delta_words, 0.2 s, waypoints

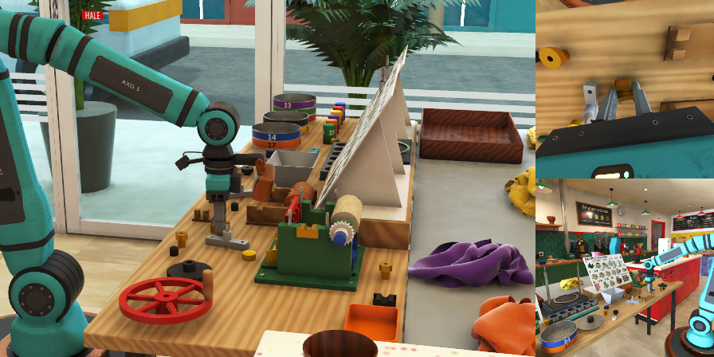R -100 611 1630, 0 100 -1, 5 1 100, 27. Base. Camera 1414, 0 30 96, 100 -1 0

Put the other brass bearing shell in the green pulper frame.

R right 2 up 32 near 2 tipaway 0 close 27 B500500500
